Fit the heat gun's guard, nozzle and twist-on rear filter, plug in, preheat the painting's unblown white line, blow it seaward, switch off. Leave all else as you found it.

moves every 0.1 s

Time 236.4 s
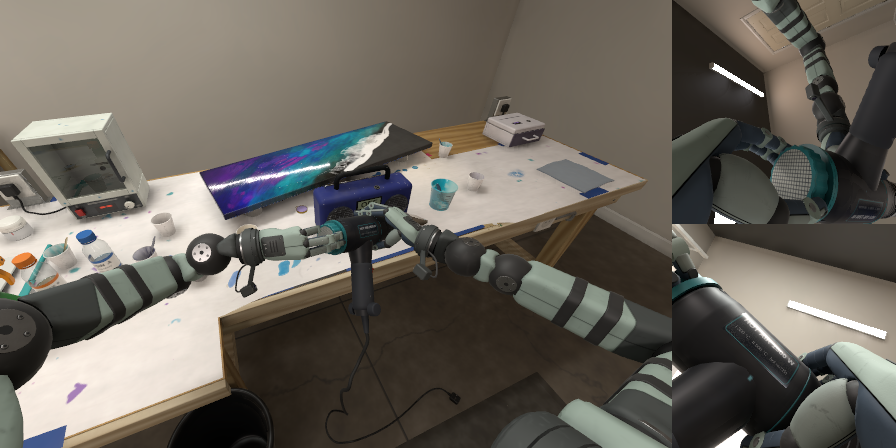C541 R522600363423558527471431566059t513505604i518583606m503572605r488568604e618589286 L500589345571529564432549554049t518488604i519426608m504428605r491464547e428561277 E476540

Lt490475493
hold
Lt489475493
L500499498
L497498496t488475493i501505500
L497498495
hold
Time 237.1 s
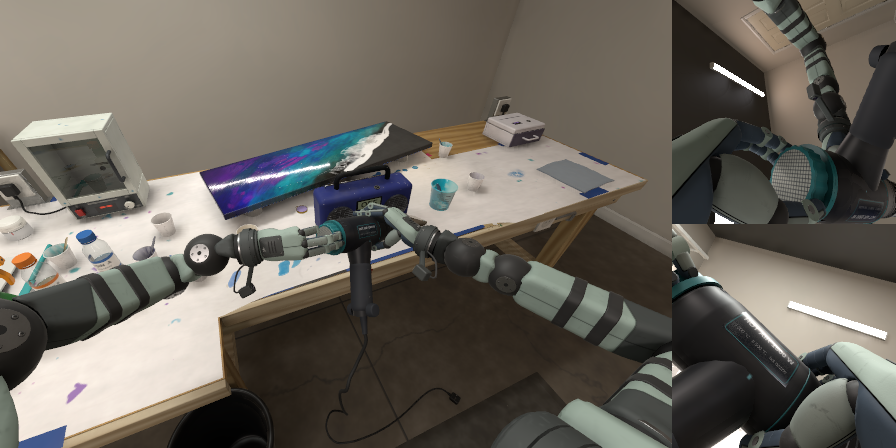C541 R522600362423558527471431566060t514505604i519583606m503572605r488568604e618589286 L499589344571529564432549554049t516488604i520426607m504428605r491464547e427561276 E476540

Lt488474493m502520495
L499499498
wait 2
Lt492475494
Lt495488498i500502500m501509499
Lt501500500i500499500m499500500
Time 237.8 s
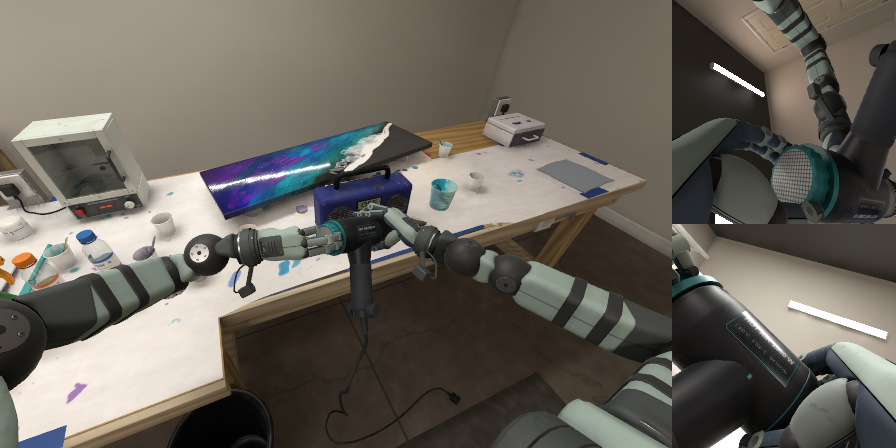C541 R521600362423559527470431566060t514505604i519583606m503572605r488568604e618589286 L499588344571529564432549554050t515489604i521426607m505427606r491464547e427560276 E476540

Lt500501500m500499500
Lm500499500
Lt499500500i500499501m500499500
Lt499501500i500499501m500498500
Lt499505500i500495500m500495500r500500501
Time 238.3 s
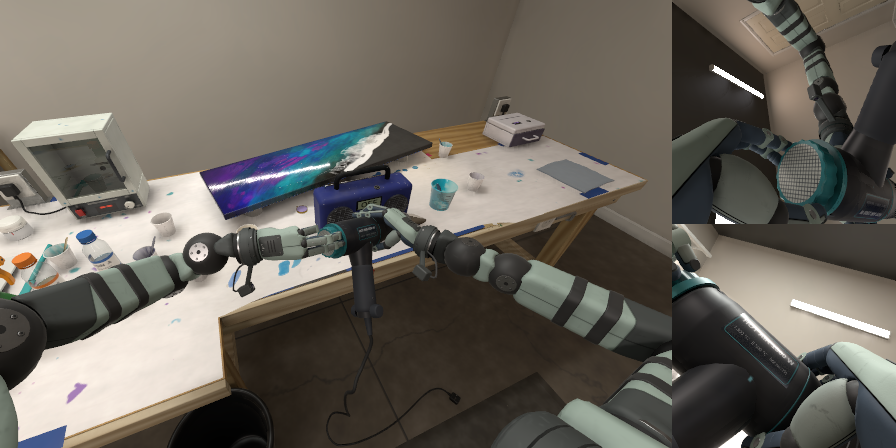C541 R522601362424559526469432566059t512505604i519582606m503572605r488568604e618589286 L499588344572529564432548555055t515492604i521423608m505425606r491464547e427560276 E476540

Lt498512500i499492499m500492500r500501504
Lt498516500i499491498m501490500r500502505
Lt499514499i499492498m501490500r500502506
Lt499507499m500494499r500501505
Li500497499
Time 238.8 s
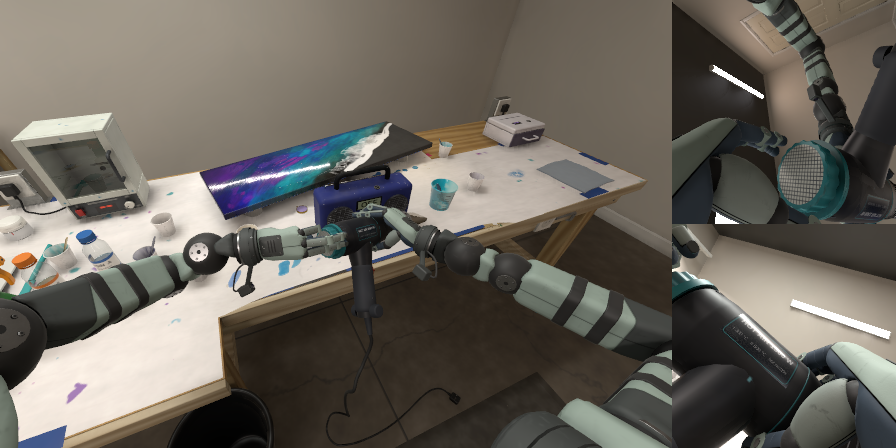C541 R521601362424560526469432566059t512505604i520582606m503572605r488568604e618589286 L499588344572529564432548555081t513508604i520413605m505413605r491466554e427560276 E476540

hold
hold
L483494484e483487488
L467487470e467477476
L457483462e463472469
L459484461498501500500e464477466
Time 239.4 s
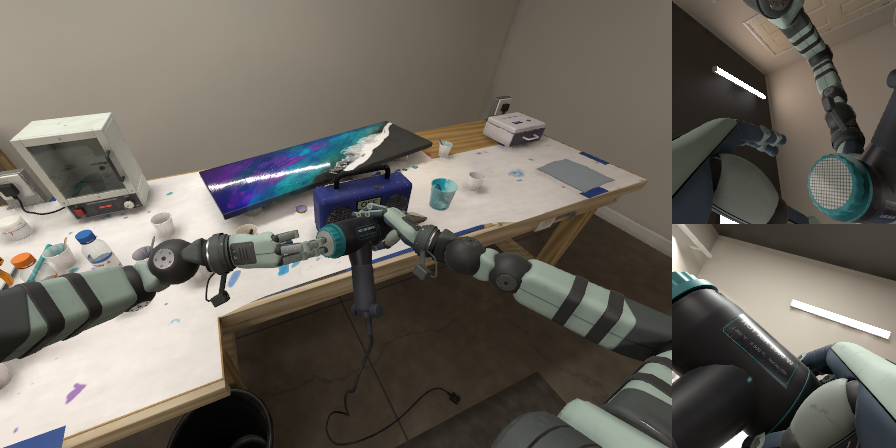C541 R521600362424559526469432566059t512505604i520582606m503572605r488568604e618589286 L488584335571529564431548555081t513509604i520411604m505412605r491466555e417553268 E476540

L465488465490499500500e469478464
R501500499 L471492470482498500500
R503498496499499500500 L479497476477496500500
R506496492499498500500 L486500482475496500500
R507495490499497499500 L491502486474495500500
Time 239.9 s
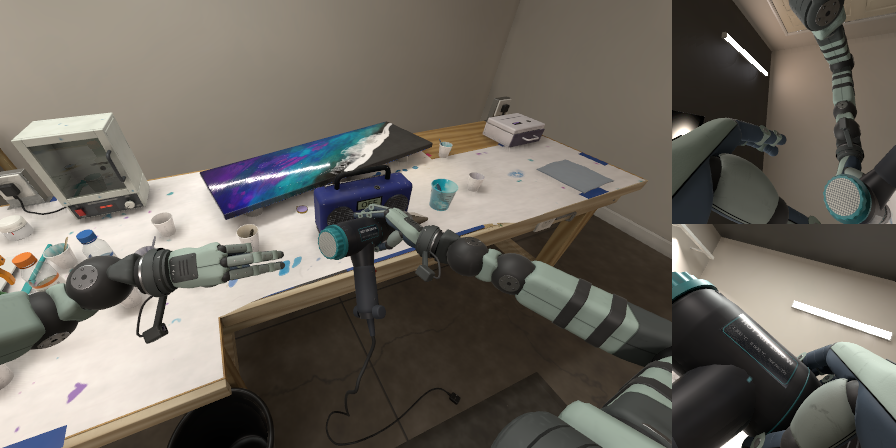C541 R523600361424559525468432566059t512505604i520582606m503572605r488569604e619591284 L475581321568547556430562534081t513509604i520411604m505412605r491466555e406544253 E476540

R507495490500496499500 L491503487473495500500i500501500
R506495490500496499500 L491503487473495500500
R506496490500496499500 L490503487474495500500
R506496490499496499500 L491503487474495500500
R506496490499496499500 L491504488474495500500
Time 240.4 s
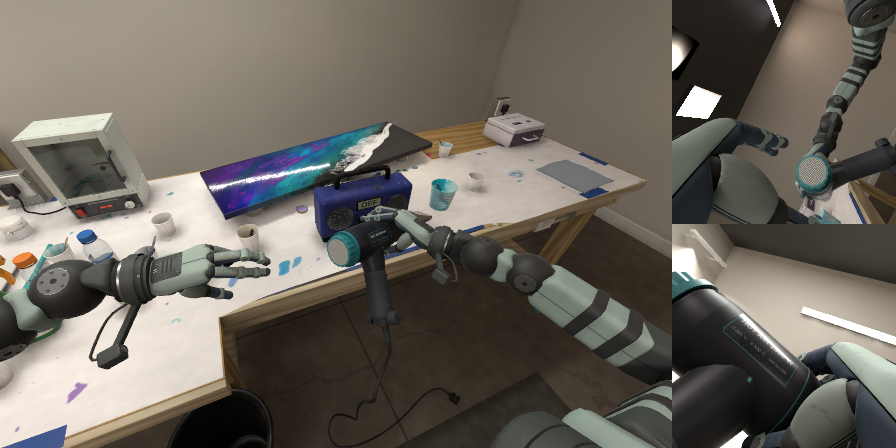C541 R526598357423560520463431562059t512505604i520582606m503572605r488568604e620596280 L470583315564569534429570494081t512509604i520416606m505412605r491466555e404538245 E476540

R507495490499497500500 L491506488474495500500i500497499
R507495490500497500500 L490507487474494500500
R507496490500496499500 L491509487475492500500
R507496490500496499500 L490511486475491500500
R507496490499496499500 L490513486475491501500
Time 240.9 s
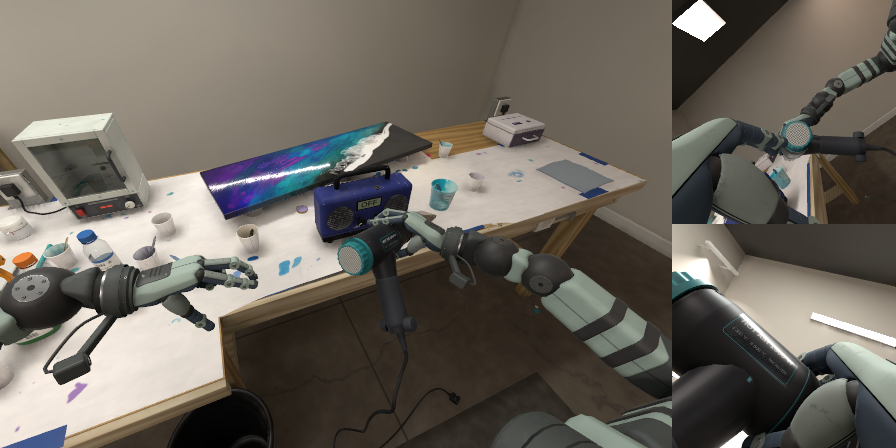C541 R530597352422560516459431559059t512505604i520582606m503572605r488568604e620600275 L466587308563578507433558455081t512509604i520415606m505412605r491466555e403534239 E476540

R506495490499496499500 L490514487475490501500
R506495490500496499500 L491515487476490501500
R506496490500497499500 L490515487476490501500
R506496490500497499500 L490515487476490501500
R507495490499496499500 L490515487475490501500
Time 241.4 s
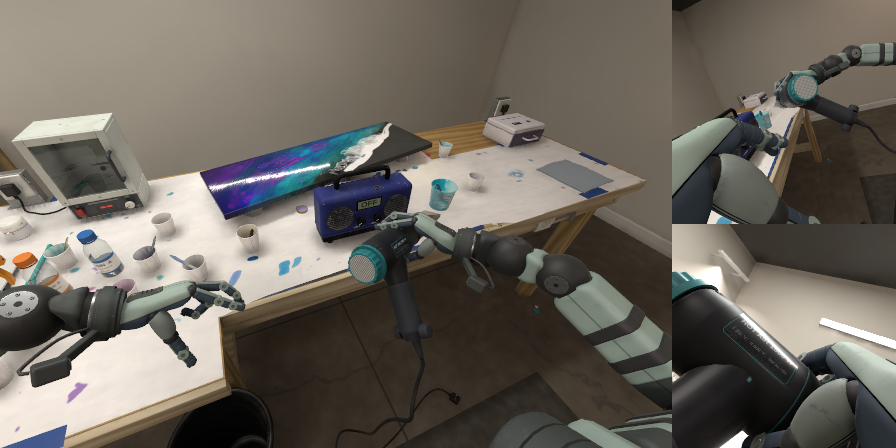C541 R533595348422561512454430555059t512505604i520582606m503572605r488568604e620601272 L461594302563576483444529423081t512509604i520415606m505412605r491466555e403531234 E476540

R507495490499496499500 L490515486476489501500
R507496491500496499500 L489516486476489501500
R506496490500496499500 L489517486477488502500
R506496490499496499500 L489518486477487503500
R506495490499497499500 L490519485478486504500
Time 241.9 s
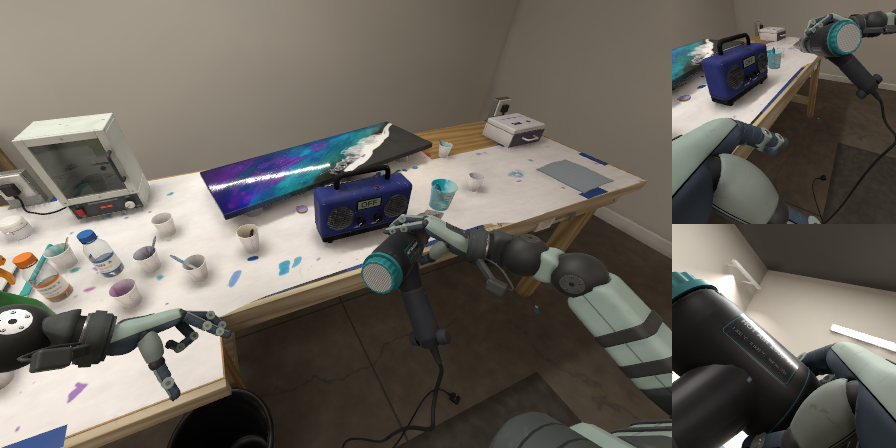C541 R537593343421561506450430551059t512505604i520582606m503572605r488568604e621602270 L456602295567566466462491408081t512509604i520415606m505412605r491466555e405529232 E476540

R507495491500497499500 L490520484479486504500
R507496490500496499500 L489519485479485504500
R507496490500496499500 L489520485478485504500
R506496490500496499500 L489520485478485505500
R506496490499496499500 L489520484479485505500
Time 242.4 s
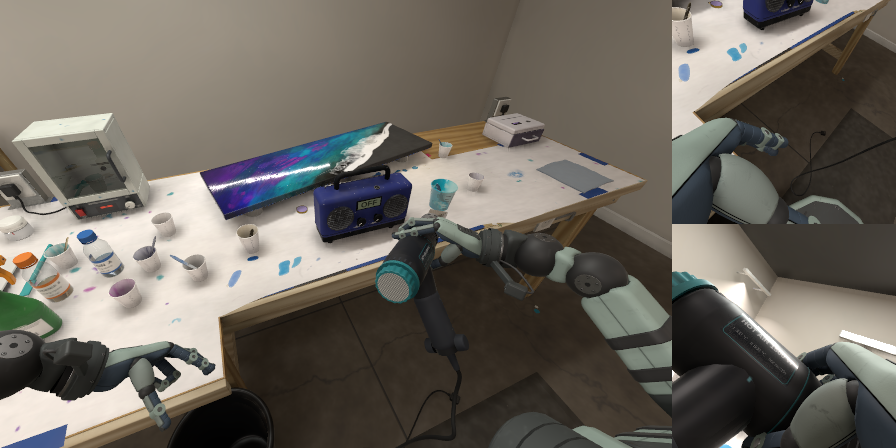C541 R540592339421562502446430547059t512505604i520582606m503572605r488568604e621603268 L451612288573556461489453413081t512509604i520415606m505412605r491466555e407526232 E476540

R507495490499496499500 L488520483479485505500
R507495490500497499500 L488520483480485505500
R506495490500497499500 L489522483481483507500
R506496490500496499500 L489523483482482508500
R507496490500496499500 L488523483483482509500
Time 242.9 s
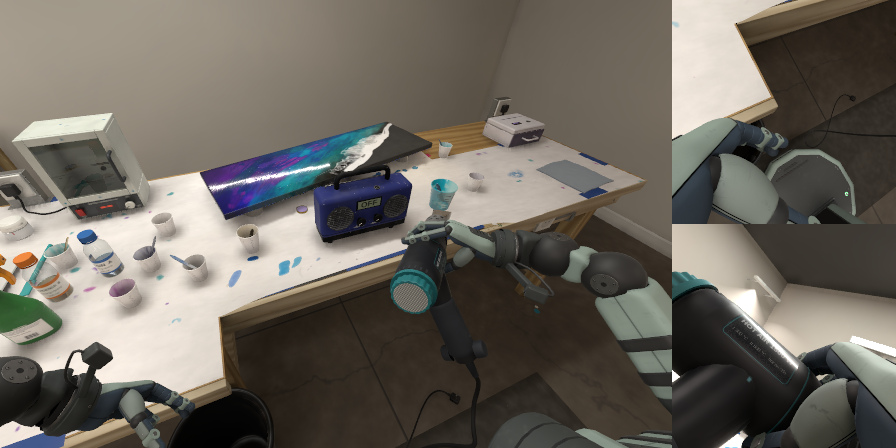C541 R544590334422562498443430543059t512505604i520582606m503572605r488568604e621603266 L445622280579550465519425436081t512509604i520415606m505412605r491466555e410525235 E476540

R507496491499496499500 L488524482483482510500
R506496491499496499500 L488524482483482510500
R506495490500496499500 L489524482483482510500
R506495490500496498500 L488524482484482511500
R506495490500497498500 L488524482485482511500
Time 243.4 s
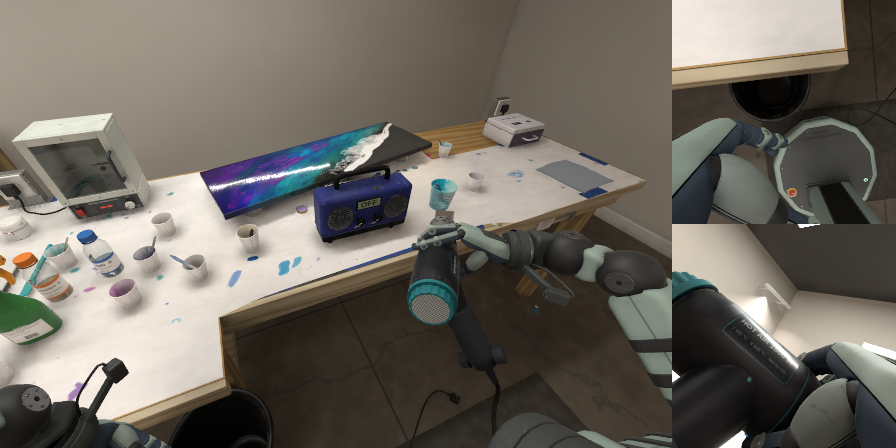C541 R547588330423563493440430538059t512505604i520582606m503572605r488568604e622602265 L439634271580555475548417473081t512509604i520415606m505412605r491466555e414525241 E476540

R507496490500497499500 L488526481485481512500
R507496490500496499500 L488527481486481513500
R507496491499496499500 L488528480488481515500
R506495490500496498500 L488529480490481516500
R506495490500496498500 L489530480491482517500
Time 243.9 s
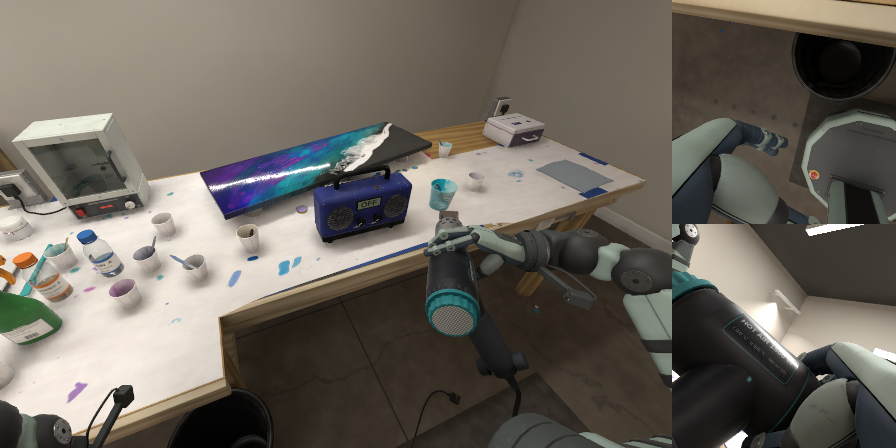C541 R551587325424564489437430533059t512505604i520582606m503572605r488568604e622601263 L433648262572569487570430512081t512509604i520415606m505412605r491466555e417530252 E476540

R506495490500496499500 L489530480491482517500
R506496491499496499500 L489531480492482517500
R507496490500496499500 L488532481492481517500
R506496490500496498500 L488536480493481519500
R506496490500497498500 L488539479495482520500e510537527
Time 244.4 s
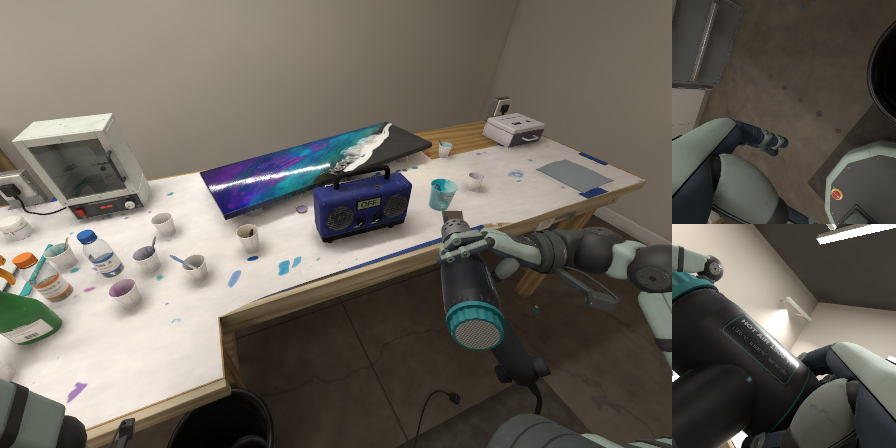C541 R554585321425564484434430528059t512505604i520582606m503572605r488568604e622600262 L426665253550587496578458547081t512509604i520415606m505412605r491466555e421545267 E476540

R506496490500496499500 L488543479498484520500
R507495490500496499500 L488547479500484521500
R507495490500496499500 L488550478501484523500
R506496490500496498500 L488551478501485523500
R506496490499496498500 L489551478502485522500
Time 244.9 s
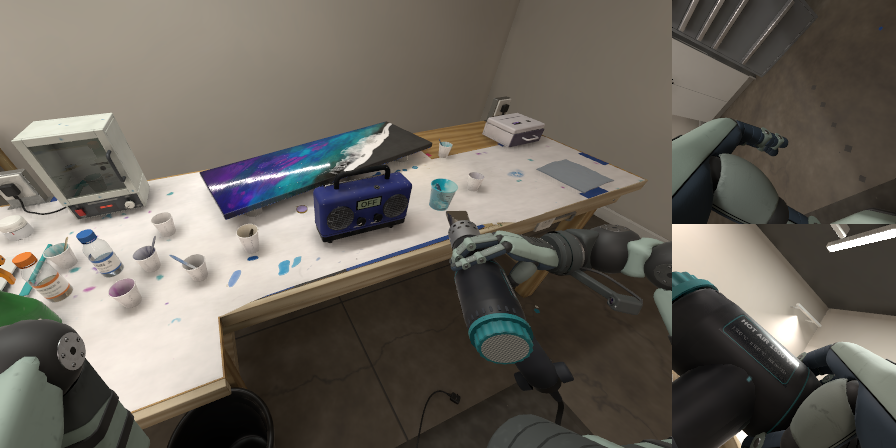C541 R558583316427565480432430523059t512505604i520582606m503572605r488568604e623598261 L419689242514599503571488569081t512509604i520415606m505412605r491466555e428577279 E476540

R506495491499497498500 L489548479502486521500
R503497493500498499500 L493530487501491514500
R501498496
L499502499
hold
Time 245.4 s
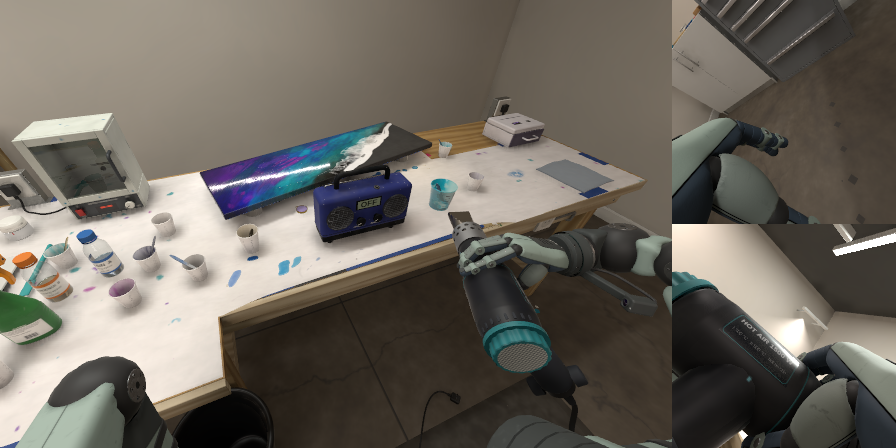C541 R560582314428565478431430520059t512505604i520582606m503572605r488568604e623597261 L416702237493600505563500578081t512509604i520415606m505412605r491466555e434596279 E476540

hold
hold
R499499498 L500502499
R498500498 L500503500
hold
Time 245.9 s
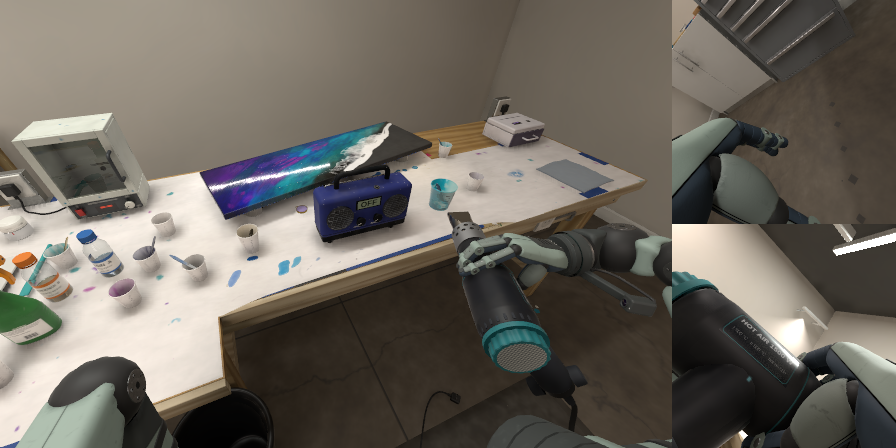C541 R559582314428565478431430520059t512505604i520582606m503572605r488568604e623597261 L416702237493600505563500578081t512509604i520415606m505412605r491466555e434596279 E476540

hold
hold
Lm500501500
Li498497499m500513499
Lt500501500i495496499m499538487
Lt500502499i494496498m500545471
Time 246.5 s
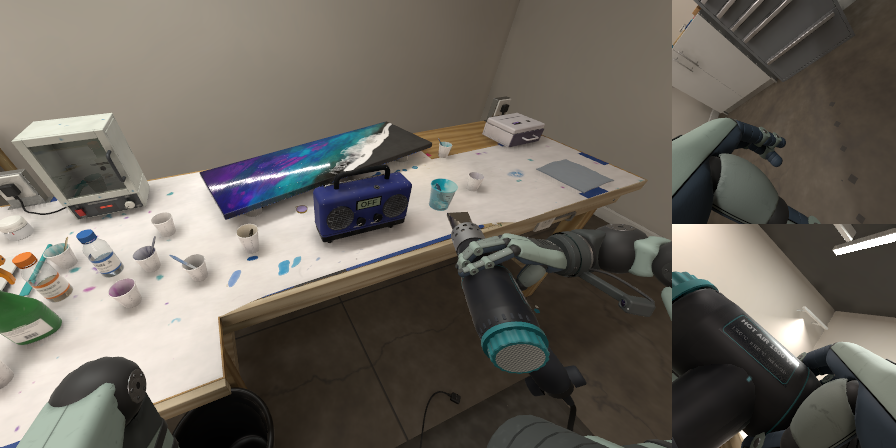C541 R559582314428565478431430520059t512505604i520582606m503572605r488568604e623597261 L416702237493600505563500578071t512509604i516413605m504439599r491466555e434596279 E476540

Li495498499m501535461
Lt500501500m501516470
hold
Lm500501495
hold
